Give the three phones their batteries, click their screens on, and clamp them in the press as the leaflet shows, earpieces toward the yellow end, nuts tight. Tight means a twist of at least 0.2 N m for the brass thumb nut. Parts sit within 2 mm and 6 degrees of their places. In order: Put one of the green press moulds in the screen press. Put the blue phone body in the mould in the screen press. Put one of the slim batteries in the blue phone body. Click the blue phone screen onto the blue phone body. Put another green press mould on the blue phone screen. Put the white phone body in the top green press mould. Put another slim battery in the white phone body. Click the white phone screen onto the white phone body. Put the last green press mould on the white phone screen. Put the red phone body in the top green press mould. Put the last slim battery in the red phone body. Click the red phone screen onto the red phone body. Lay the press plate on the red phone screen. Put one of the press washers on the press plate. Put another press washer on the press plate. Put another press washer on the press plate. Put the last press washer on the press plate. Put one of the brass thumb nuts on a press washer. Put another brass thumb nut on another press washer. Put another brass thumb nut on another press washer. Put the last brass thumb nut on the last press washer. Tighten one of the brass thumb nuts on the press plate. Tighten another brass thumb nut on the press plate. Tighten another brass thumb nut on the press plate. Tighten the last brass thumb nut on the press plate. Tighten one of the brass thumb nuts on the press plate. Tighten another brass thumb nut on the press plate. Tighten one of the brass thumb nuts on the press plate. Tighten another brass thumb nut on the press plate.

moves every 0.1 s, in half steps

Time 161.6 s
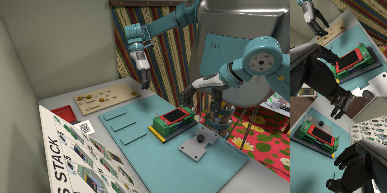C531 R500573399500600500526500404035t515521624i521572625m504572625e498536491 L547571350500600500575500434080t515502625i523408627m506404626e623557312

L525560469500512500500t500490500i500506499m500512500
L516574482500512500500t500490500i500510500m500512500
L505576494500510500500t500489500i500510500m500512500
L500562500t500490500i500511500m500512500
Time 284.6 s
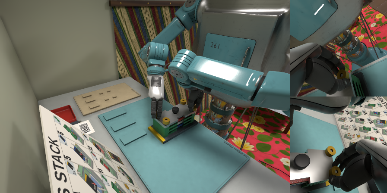C531 R512585364500600500485500401018t515531623i523565625m506564624e506555457 L548585373500600500435500424018t517469624i524436625m506437625e585537315

Lm500505498
hold
hold
R500500500500500500500
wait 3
Rt501509498i500497499m500497499 Lt499493498i499504499m500503499
Rt500502500i500499500m500499500 Lt500499500i500501500m500501500
Rt500499500i500501500m500501500 Lt500501500i500499500m500499500
Rt500499500i500502500m500501500 Lt500501500i500498500m500498500
Rt500498500i500502500m500502500 Lt500502500i500498500m500498500
Ri500502500m500502500 Lt500502500i500497500m500497500
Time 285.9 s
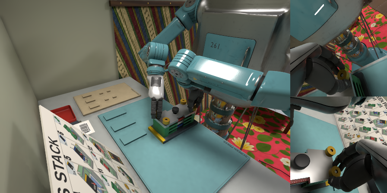C531 R512585364500600500485500401023t514529624i524567625m506566625e506555457 L548584373500600500435500424023t517472624i524433625m506435625e585537315

Li500498500
Rt500498500 Lt499502500i500500499m500498500
R500500500500482500500t501497500m500501500 L500500500500482500500i500500501
R500500500501438501500 L501500501500440500500i500500501m500499500
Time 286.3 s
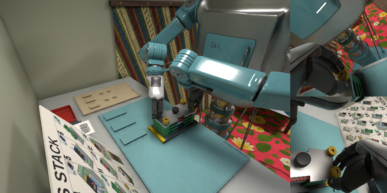C531 R512585364500600500496500400026t515526624i524568625m506568625e505555458 L548584373500600500444500417027t516474624i524432625m506432625e586537314

R499500499501402501500i500501500 L503502500500402500500t499501500i500499501m500499500
R499498499500388500500 L503502500500386500500t499501500
R499498499499384499500 L503500500501384501500
R497498500499384499500 L501498501501384501500
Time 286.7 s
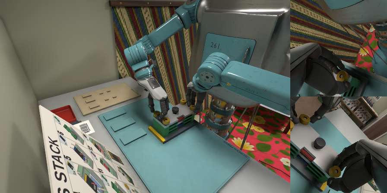C531 R512585364499600500570501428027t515525624i524569625m506566624e500546451 L549585373501600499521499402028t516475624i524432626m507432625e604541306

R500498500501384499500t500502500i500498500m501499500 L500500500501384501500t499497500i500504500m500502500
R501500499501382499500t500504500i500496500m501502501 L494500500500384503500t499495500i500506500m499503501e560544508
R499500499501392499500i500496500 L494500500500394503500t500495500m499498501
R500498500500468500500t500503500i500496500 L499498501501468501500t501493499i500503499m500503500
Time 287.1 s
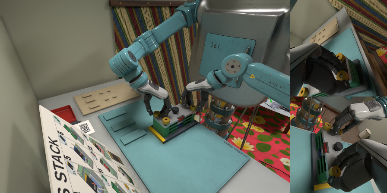C531 R512585363501600499600499496023t515529624i524566625m506568625e502537430 L549585374500600500582500443022t515472625i524437626m506434625e616548306

R501498501501558501500i500499500m500499500 L501500501500556500500t502487496i499505498m500505498
R499500504501606501500t501512497i499495498m500494498 L497502500499604499500t501486496i499506498m500507498
R500500503500616500500t502521493i498491497m499489496 L497500500500614500500t500489497i499505498
R503500500500616500500t503522491i498489496m499489495 L497498500501616501500t499487496i499506498
